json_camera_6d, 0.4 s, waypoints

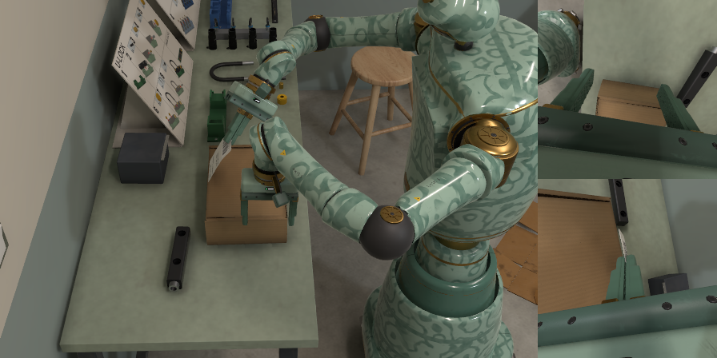R -89 -94 1630, -51 86 8, -80 -44 -41, 0. L -1 82 1465, -3 74 67, -100 -2 -3, 85. Base. Camera 2058, -1 -74 -67
{"right": {"position": [-0.089, -0.094, 1.630], "rotation": [0.317, 0.274, -0.908, -0.800, -0.438, -0.411], "gripper": 0.000}, "left": {"position": [-0.001, 0.082, 1.465], "rotation": [0.009, 0.668, -0.744, -1.000, -0.015, -0.026], "gripper": 0.085}, "base": [0.000, 0.000, 0.000]}

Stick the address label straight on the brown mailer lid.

{"right": {"position": [-0.069, -0.085, 1.618], "rotation": [0.316, 0.269, -0.910, -0.814, -0.416, -0.406], "gripper": 0.000}, "left": {"position": [-0.002, 0.082, 1.466], "rotation": [0.009, 0.667, -0.745, -0.999, -0.026, -0.036], "gripper": 0.085}, "base": [0.000, 0.000, 0.000]}
